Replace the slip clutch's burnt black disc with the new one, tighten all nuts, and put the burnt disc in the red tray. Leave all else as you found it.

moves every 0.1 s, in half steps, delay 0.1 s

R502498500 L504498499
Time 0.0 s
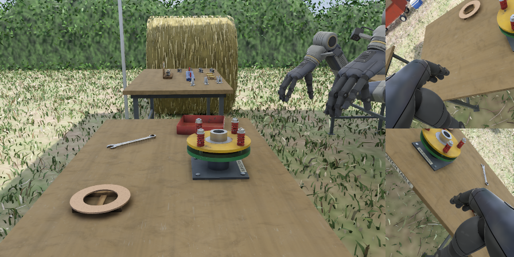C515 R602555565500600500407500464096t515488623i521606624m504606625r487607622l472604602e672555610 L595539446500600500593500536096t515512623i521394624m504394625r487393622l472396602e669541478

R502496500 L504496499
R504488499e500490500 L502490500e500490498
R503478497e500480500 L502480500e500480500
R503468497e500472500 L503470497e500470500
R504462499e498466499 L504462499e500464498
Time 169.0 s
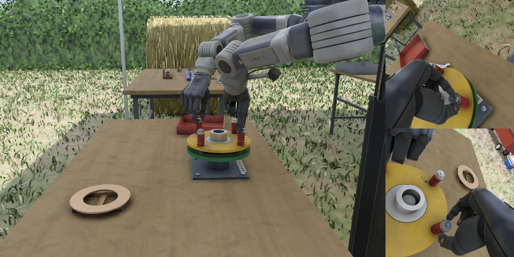C515 R506562515500600500448500415015t515526625i515568625m506543574r490540565l478539559e553490604 L537562486500600500480500402005t514468624i516440625m507456567r490459561l479460555e563495395

R504498499500552500500 L504502499498448500500t503485496i502514496m500500498r500499498l500499498
R502498500498552500500e488496484 L504502499498450500500t504484495i503515495m500500498r500499498e503434503
R500500500498552500500 L504502499498450500500t504483495i503517494m500500498r500499498
R500500500500552500500 L503504497498450500500
R502498500500548500500 L506504499498454500500e490446519
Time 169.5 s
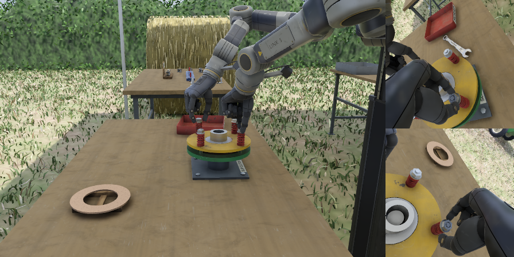C515 R506562515500600500414500450015t515526625i515568625m506543574r490540566l479539559e550483600 L536562486500600500529500404004t514468624i516441626m507455565r490457557l478459552e566479394

R502498500500544500500 L506504499498458500500t504483494m500499498r500499499l500500499e498504499
R501498498500542500500 L506504499500460498500e507562480
R501498498500542500500 L506504499500458500500e512592474
R502498500500550500500 L506504499498450500500
R502498500500570500500 L506504501496430499500
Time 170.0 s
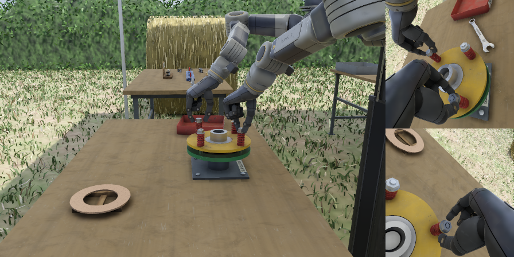C515 R506562515500600500400500490015t515526625i515568625m506543574r490540566l479539559e546488594 L537562486500600501565501424004t514467624i516440626m507454563r490457556l478459551e567484392

R502500500500588500500e466522420 L504504501498412499500
R502500501500598500500 L504502499498400500500
R502498501502596500500e475524414 L504502499498402500500
R504500501502562500500 L504502501498438500500
hold
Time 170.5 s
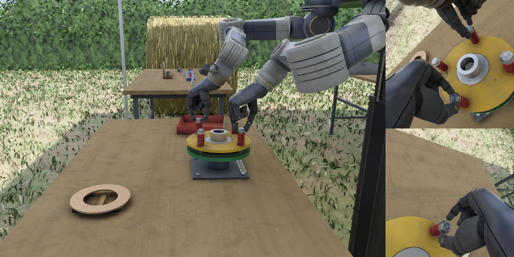C515 R506562515500600500425500566015t515526625i515568625m506543574r490540566l479539559e538495574 L537562485500600502600500495005t515467624i516440626m507454563r490457556l478459551e558508404

hold
hold
R500498502500498500500t500505500i500496500 L504502501498500499500t503488496i502513495
R500498500500494500500 L504502501498502499500t501496499i500504499
R502498500500490500500t500505500i500496500 L504502501498508499500t500501500i500499500
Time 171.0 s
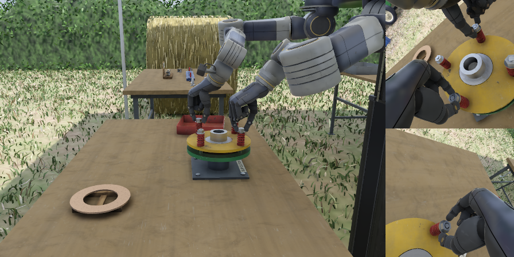C515 R506562515500600500426500568011t515528625i515566625m506543574r490540566l479539559e537495571 L537562485499600501600501500005t515467624i516440625m507454563r490457556l478459551e556510407

R502498501500480500500t500505500i500495500 L504502501498520499500t500502500i500498500
R502500501500446500500t500502499i500497499 L504502501498554499500t500503500i500497500e533462449
R502500501500414500500t501507498i501493498m500500498r500501499l500500499e522472575 L502502501498588500500t500504500i500497500e553430423
R502500501500406500500m500500497r500501498l500500498 L504502501500596500500t500504500i500495499m500502504r500502504l500501501
R502500501500408500500t499508498i501493498m500500497r500500497 L504500499500592500500i500496499m500503505r500501504l501502505
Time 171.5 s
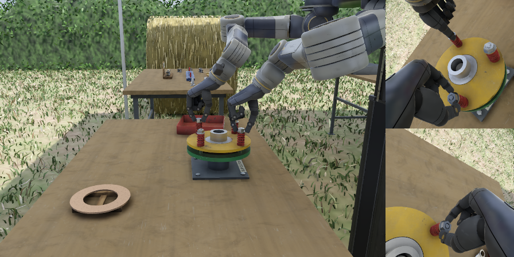C515 R506562515500600501403500525006t516532624i515562625m506544573r490540565l479539559e540492581 L537562486500600499588500453012t515471624i515435626m507455563r490457557l478459551e563501397

R502498501498422500500t499509498i501492498m500500497r500500497l500500498e533476566 L502498500500580500500i500497499m500500506r500501504l501501504e515398486
R502498501498440500500t499509497i501491497m500500497r500500497l500500498 L498498500502562500500i500499500m500500506r500500504
R502500501498452500500t499510497i501490497m500500497l500501498 L498498500502550500500i500501500m499500506r500500502l500500502
R502500501500454500500t499511497i502488497m500500497r500501498l501501498 L498498500500546502500r500500502
R502500501500454498500t500512496i502487496m500500497r500501498l501501498e515472519 L500498500500544502500r500500502l500500502
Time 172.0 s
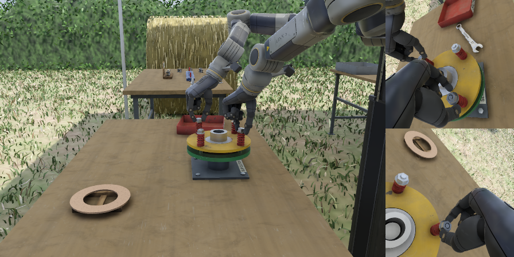C515 R506562515500600500407500463005t516533624i515562625m506544568r490540561l479540555e548487597 L537562486501600499543499410014t515473624i515431625m506457572r490458563l478460556e566478394

R504500501500452498500t500513496i502486496m500500497r500501498l500501498e510456506 L502500500500546500500
R504502501500452500500t500514496i503484495m500501498r499501498 L504500501500550500500m500499501r500501501l500500502
R502502501500452500500t500515495i503483494m500501498r499501498l500501498 L504498501500552500500r500501501
R502500501500450498500 L502498501500552500500l501500501
R502502501500450500500t502516495i503483494m500500498r500501498 L502498501500552500500r500501501l501501501e480538517
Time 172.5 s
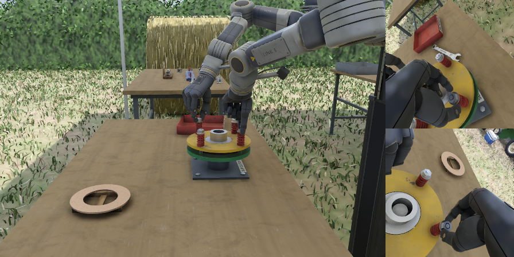C515 R506562515500600500433500426004t514534624i516562625m506545564r490542558l479541552e551478600 L537562485500600500499500400014t515473624i515432625m506456574r490459565l478460559e566488393

R502502501500450500500e507572521 L502500501500552500500
R502500501500448500500 L502500501500552500500
R502500501500446500500t502514495i501485495r500501499l500500499e505602505 L500500502500552500500
R502500501502434500500t501509497i500491497e501614485 L502500500500564500500
R502502501502418500500t501506498i500492498 L502500500500582502500
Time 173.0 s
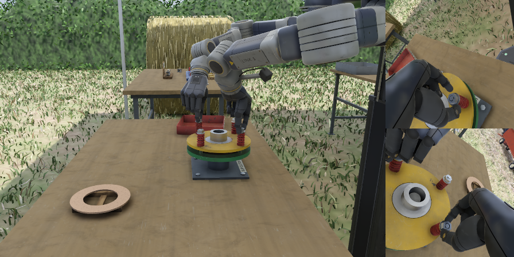C515 R506562515500600500477500403004t515534624i516562625m507545563r490543556l478542551e553495604 L537562486500600500450500413014t515473624i515432625m506456574r490460566l479461560e560496399

R502502501502404500500 L502500500500596500500e441500578
R502502501502396500500t501509498i502490497 L502500500498602500500
R502500501500394500500t501511497i502488496e448490404 L502498501498604500500e450490592
R504502501500394502500t501512497i502486496 L502498501500606500500
R504500501502418501500t502514495i502485495e464474410 L502498500500582500500e471488569
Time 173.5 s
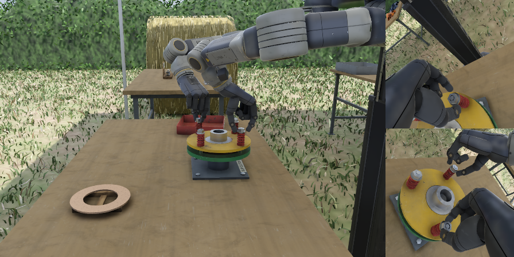C515 R506562515500600499564499423005t515534624i515562625m507545563r490543556l478542551e544506586 L537562486500600500401500489014t515473624i515432625m506456574r490460566l479461560e546496419

R504500501502460500500t502515495 L504500499498538500500
R502500501502490501500t503517494i503484494
L502498500
hold
Le500512502
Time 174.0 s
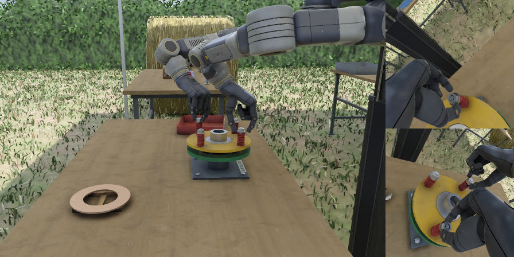C515 R506562515500600499583499444004t514533624i516560625m507545563r490543556l478542551e539502575 L537562486500600499401500516014t515473624i515432625m506456574r490460566l479461560e542494428

Le502524500
Le505532495
Rt502511497i501491497 Lt500496500i500503500
Rt500502500i500498500 L502500501
R502500501502502501500t500499500i500501500 L503500503500498500500
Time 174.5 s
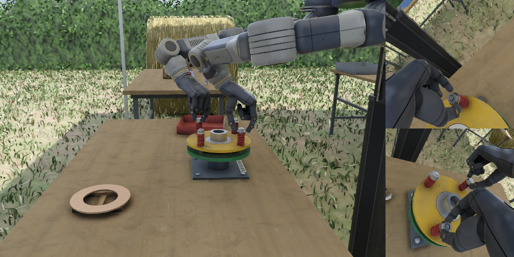C515 R506562515500600499583499444005t514533624i516561625m507545563r490543556l478542551e539503575 L537562485500600500401500516012t515471624i516433625m506456574r490460566l479461560e543499427

R502500501502508501500t500498500i500502500 L502498501500492500500t500497500i500503500
R502502501500528502500t501497500i500503500 L502498500500472500500t500502500
R502502501500566500500t501496500i500504500e524508566 L502500500500434502500i500503500e521508452
R502500501500596500500 L502500500500406502500i500503500
R502498500500606502500i500502500e547506593 L504498499502396500500t500497500i499501500
